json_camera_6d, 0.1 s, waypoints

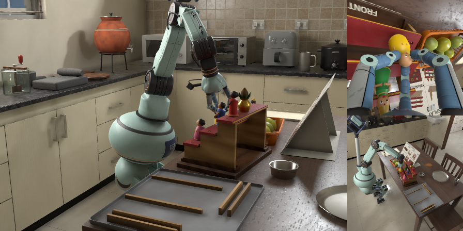R 177 -25 1552, 28 85 45, 65 -51 56, 21, tips 0 -18 147, 16 10 146, -17 10 146. Base. Camera 1261, -1 -97 -24
{"arm": {"position": [0.177, -0.025, 1.552], "rotation": [-0.705, -0.141, 0.695, 0.654, -0.510, 0.559], "gripper": 0.021, "thumb": [0.000, -0.018, 0.147], "index": [0.016, 0.010, 0.146], "middle": [-0.017, 0.010, 0.146]}, "base": [0.000, 0.000, 0.000]}

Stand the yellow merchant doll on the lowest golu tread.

{"arm": {"position": [0.180, -0.019, 1.553], "rotation": [-0.706, -0.134, 0.696, 0.649, -0.515, 0.560], "gripper": 0.007, "thumb": [0.000, -0.010, 0.143], "index": [0.007, 0.004, 0.142], "middle": [-0.006, 0.003, 0.141]}, "base": [0.000, 0.000, 0.000]}
